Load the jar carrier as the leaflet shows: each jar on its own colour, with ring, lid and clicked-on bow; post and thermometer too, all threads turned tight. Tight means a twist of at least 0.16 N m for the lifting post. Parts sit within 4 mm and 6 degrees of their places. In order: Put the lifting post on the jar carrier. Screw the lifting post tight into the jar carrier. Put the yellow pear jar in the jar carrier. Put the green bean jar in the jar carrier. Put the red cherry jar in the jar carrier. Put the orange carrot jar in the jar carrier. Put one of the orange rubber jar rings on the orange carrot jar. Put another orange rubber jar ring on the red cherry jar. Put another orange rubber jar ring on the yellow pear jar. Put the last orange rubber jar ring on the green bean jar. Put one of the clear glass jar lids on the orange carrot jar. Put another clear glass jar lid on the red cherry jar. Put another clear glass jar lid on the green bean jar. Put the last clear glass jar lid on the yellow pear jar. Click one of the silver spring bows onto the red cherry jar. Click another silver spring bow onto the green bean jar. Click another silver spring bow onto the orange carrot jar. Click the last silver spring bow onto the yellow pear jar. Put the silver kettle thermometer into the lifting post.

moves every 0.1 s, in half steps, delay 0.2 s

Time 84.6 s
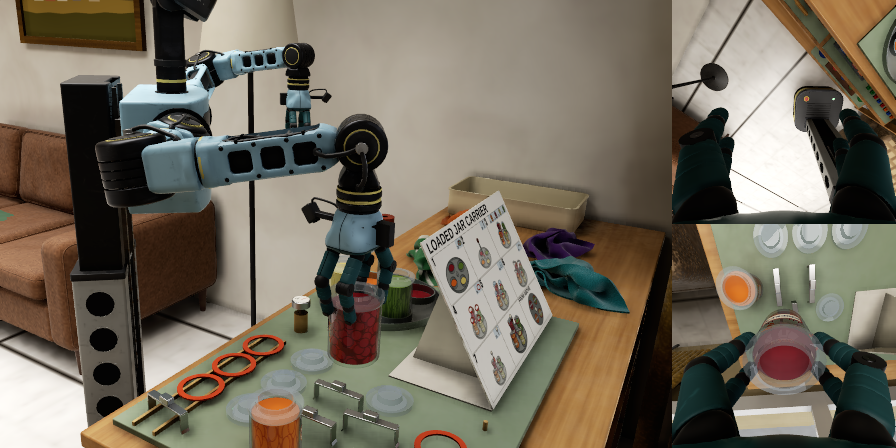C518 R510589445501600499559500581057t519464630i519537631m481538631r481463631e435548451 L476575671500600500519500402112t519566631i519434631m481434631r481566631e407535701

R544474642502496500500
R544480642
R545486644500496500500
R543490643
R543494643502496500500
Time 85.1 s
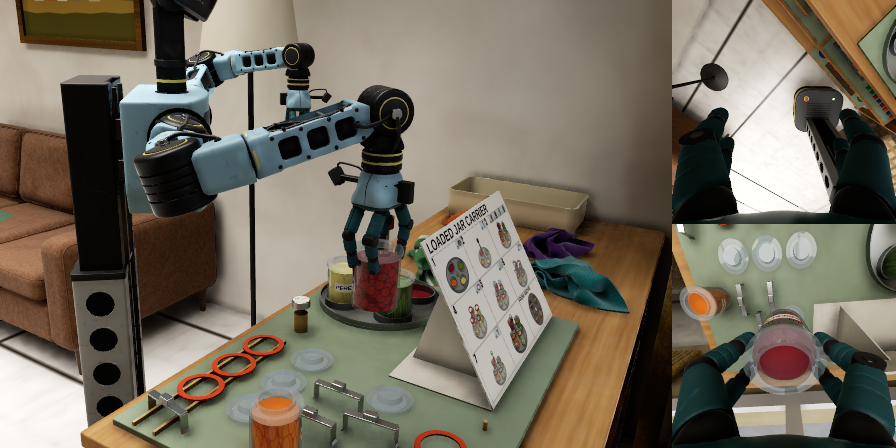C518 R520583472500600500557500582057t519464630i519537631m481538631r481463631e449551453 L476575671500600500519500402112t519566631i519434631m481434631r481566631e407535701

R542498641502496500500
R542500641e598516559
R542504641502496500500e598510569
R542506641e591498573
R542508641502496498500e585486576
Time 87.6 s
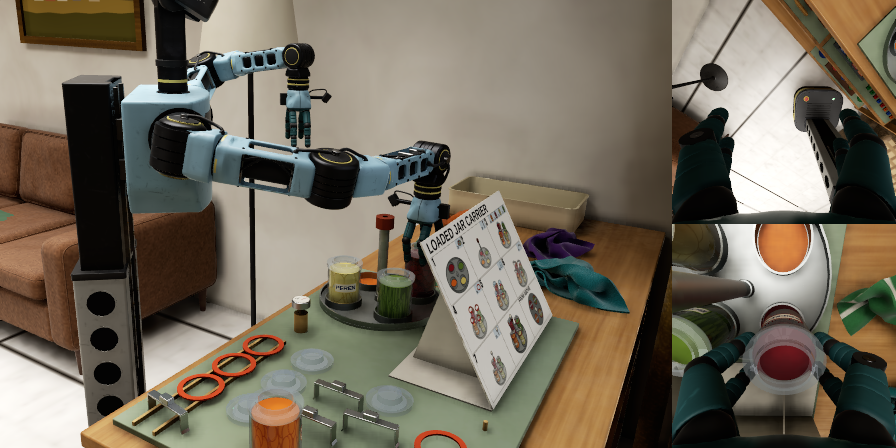C518 R553621574499600500551500586057t519464630i519537631m481538631r481463631e499566519 L476575671500600500519500402112t519566631i519434631m481434631r481566631e407535701

Ri502454482m502453482r502547481
Ri502454482m502453482r502547481
Ri502454482m502453482r502547481
Ri502454482m502453482r502547481
Ri502454482m502453482r502547481
Ri502454482m502453482r502547481
Ri502454482m502453482r502547481
Ri502454482m502453482r502547481
R497494494i502454482m502453482r502547481
Ri502454482m502453482r502547481
Ri502454482m502453482r502547481
Ri502454482m502453482r502547481
Ri502454482m502453482r502547481
Ri502454482m502453482r502547481
Ri502454482m502453482r502547481
R495502497500498500500i502454482m502453482r502547481
R491514498i502454482m502453482r502547481
R489526498500498498500i502454482m502453482r502547481
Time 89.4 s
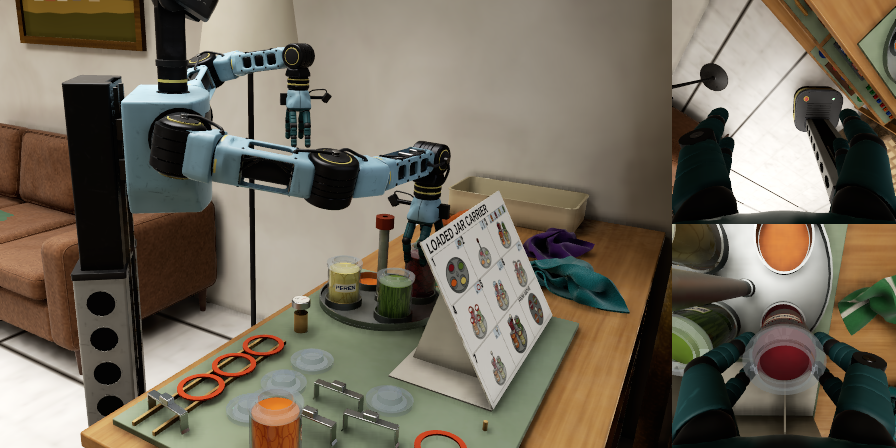C518 R553621573500600500551500586057t519464630i519537631m481538631r481463631e499566518 L476575671500600500519500402112t519566631i519434631m481434631r481566631e407535701

R492530499i502454482m502453482r502547481
R494526499t499516497i501475495m501475495r501526495
R496516499t499500500i500500501m500501500r500499500
Rt500498500i500502500m500502500r500498500
Rt500496500i500504500m500504500r500496500
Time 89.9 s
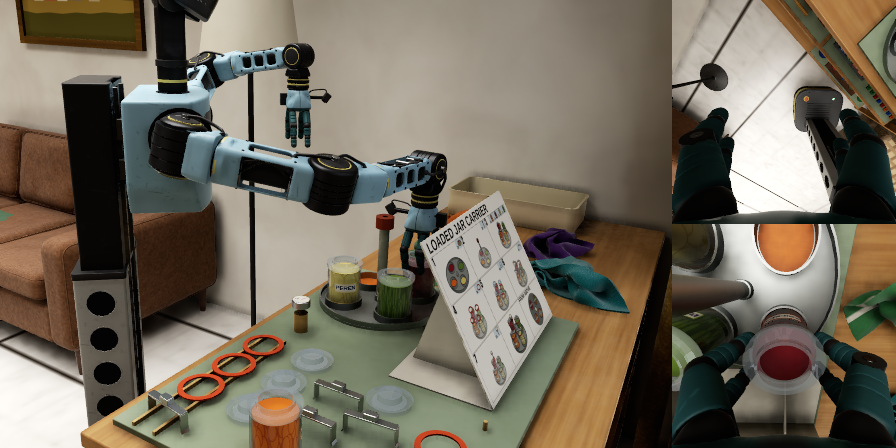C518 R552627573500600500550500587058t519464630i519538631m481538631r481462631e498568518 L476575671500600500519500402112t519566631i519434631m481434631r481566631e407535701

Rt500490500i500509500m500509500r500491500
Rt500486500i500513500m500512500r500487500
Rt500491500i500509500m500508500r500491500
Ri500504500m500503500r500496500
hold
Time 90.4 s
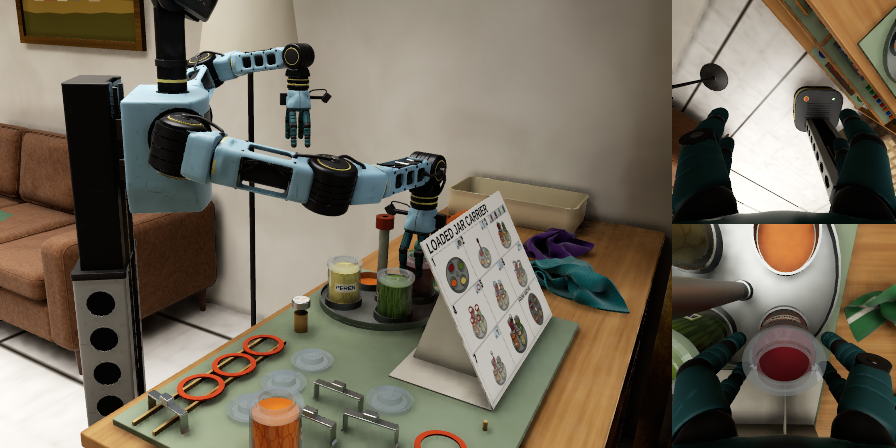C518 R552627573500600500550500587082t519451631i519549631m481549631r481451631e498569518 L476575671500600500519500402112t519566631i519434631m481434631r481566631e407535701

Rt499501501i500499500r500501500
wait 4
R499478496t500499500i500501500m500501500r500499500
R499454494e506476497
R494422481e506460477
R491402461e502456455
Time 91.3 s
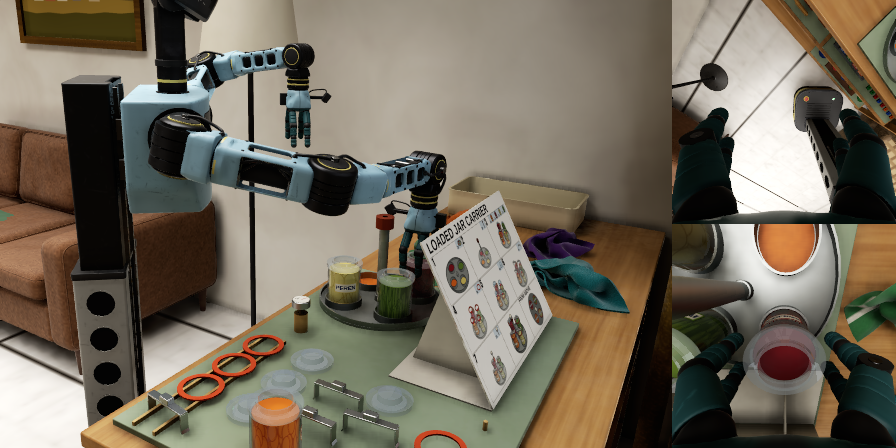C518 R552626573500600500550500587084t518450632i519550631m481551631r481449631e498569518 L476575671500600500519500402112t519566631i519434631m481434631r481566631e407535701

R483398428
R476408401500502502500
R467426378500504502500
R463444366
R458462359500504502500
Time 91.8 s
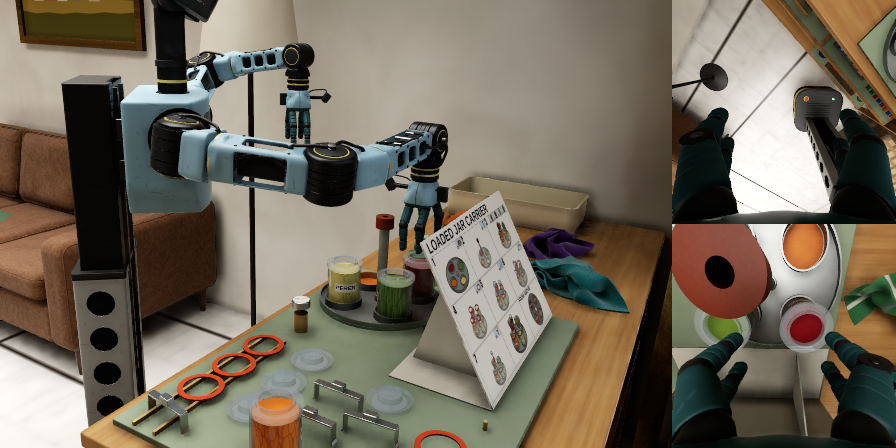C518 R549608563501600500550499586085t518449631i519551631m481551631r481449631e498561507 L476575671500600500519499402112t519566631i519434631m481434631r481566631e407535701

R455474356498504502500
R453484356498504502500
R449490357498504502500e428490393
R447496355498504502500
R443500356
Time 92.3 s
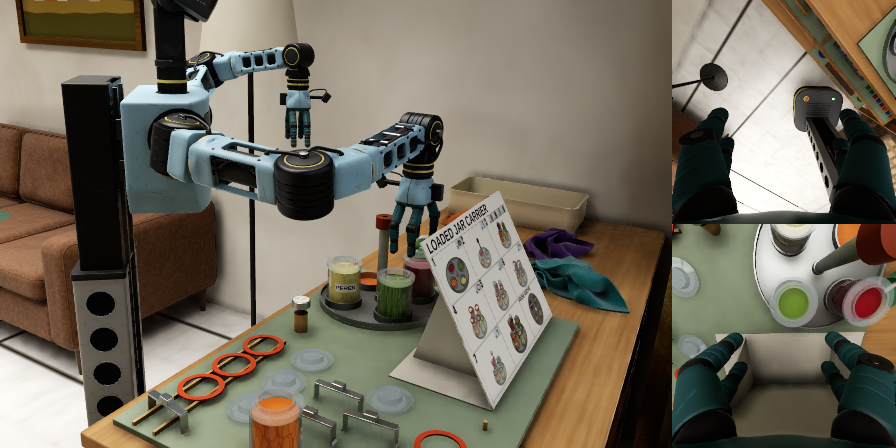C518 R541601535501600500553499585085t518449631i519551631m481551631r481449631e489560483 L476575671500600500519500402112t519566631i519434631m481434631r481566631e407535701

R441504358498504502500
R440508361500504502500
R436510363500506502500
R434512364
R430514364498504502500
